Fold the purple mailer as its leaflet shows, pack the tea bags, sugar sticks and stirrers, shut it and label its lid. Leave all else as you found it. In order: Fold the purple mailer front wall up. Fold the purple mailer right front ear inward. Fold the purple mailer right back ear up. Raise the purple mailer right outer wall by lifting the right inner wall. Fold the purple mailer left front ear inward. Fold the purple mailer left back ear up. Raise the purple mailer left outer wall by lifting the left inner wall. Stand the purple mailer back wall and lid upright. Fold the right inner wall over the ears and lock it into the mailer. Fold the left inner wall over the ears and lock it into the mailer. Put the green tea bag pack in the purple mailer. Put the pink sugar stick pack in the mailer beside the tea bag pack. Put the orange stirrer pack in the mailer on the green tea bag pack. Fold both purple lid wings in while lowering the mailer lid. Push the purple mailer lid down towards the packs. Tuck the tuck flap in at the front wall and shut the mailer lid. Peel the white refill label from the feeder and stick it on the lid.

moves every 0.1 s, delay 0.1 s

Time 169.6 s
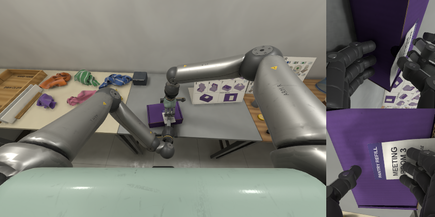C556 R505653354493599509514510401063t500461645i523547647m500542647r477537646e569547321 L508667329509550586500413550029t500533645i523483647m500486646r477485646e444582315 E500556

R494487526i500492499 L499487493507499501500t500495501i500493500m500491501r500492500e509494501
R495491526 L499490495505500500500e506495501
R497495520 L499496497503500500500e500500500
R498497512 L499499499m500497500r500497500e498501500
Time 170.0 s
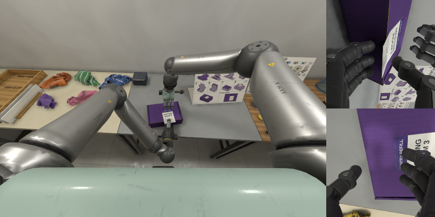C556 R503648365493599510514510401059t500461645i523539646m500538646r477537646e564544322 L507662328509541591500409541027t500526645i523481647m500481647r477480646e450578316 E500556

Ri500499500 Lt500499500
R500499499 L500499499
hold
R500499499
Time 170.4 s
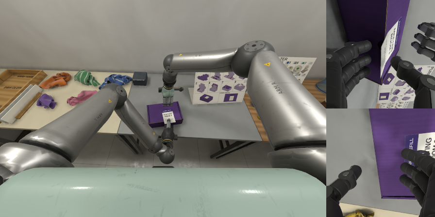C556 R503647368493599510514510401059t500461645i523538646m500538646r477537646e562544321 L507662327508540591500409540029t500524645i523478647m500478647r477477646e450578315 E500556

R499506502 L501500501t500496500i500504500m500504500r500503500
R498517507500499500500 L503499504t500494500i500505500m500505500r500505500
R498521508 L503499504i500505500m500505500
R499518504 L502500502t500494500i500505500m500505500r500505500e493503500
